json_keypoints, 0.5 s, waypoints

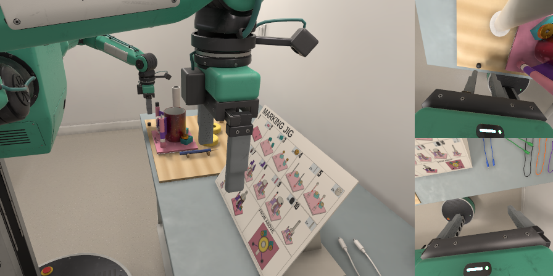R 424 -548 385, 0 0 -100, 0 -100 0, 110. L 420 402 92, 0 0 -100, -3 -100 0, 31. Base. Camera 313 -871 579, 26 86 -44, 96 -27 2
{"right": {"points": [424.3, -547.8, 504.8, 424.1, -482.6, 384.8, 424.1, -612.6, 384.7]}, "left": {"points": [420.1, 402.2, 212.2, 419.2, 376.8, 92.2, 420.6, 427.6, 92.2]}, "base": [0.0, 0.0, 0.000]}

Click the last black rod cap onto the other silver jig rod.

{"right": {"points": [424.3, -548.1, 504.6, 424.3, -483.0, 384.7, 424.2, -613.0, 384.6]}, "left": {"points": [417.3, 418.6, 177.0, 416.7, 393.2, 57.0, 417.3, 444.1, 57.0]}, "base": [0.0, 0.1, 0.000]}
